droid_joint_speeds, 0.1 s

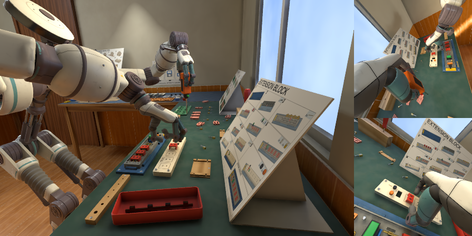R joints -37 142 66 120 53 -66 90, 722 -42 47, 3 0 -100, 100 7 3, 24, tips 24 27 133, 25 89 135, 9 54 93. L joints 111 64 -50 108 96 -81 -7, 703 288 240, -1 0 -100, -64 77 1, 36, tips 22 -29 153, 30 -85 154, 6 -86 154. Torso joints 277. Base. Camera 975 -629 329, -32 90 -28, 95 32 -6

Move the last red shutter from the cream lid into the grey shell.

[-0.01, 0.08, -0.01, -0.11, -0.02, 0.02, -0.02, 0.80, 0.000, 0.000, 0.000, 0.000, 0.000, 0.000, 0.000, 0.000, 0.000, 0.00, 0.00, 0.00, -0.01, 0.00, 0.00, -0.01, 0.82, 0.000, 0.000, 0.000, 0.000, 0.000, 0.000, 0.000, 0.000, 0.000, 0.000, 0.000, 0.000, 0.00]
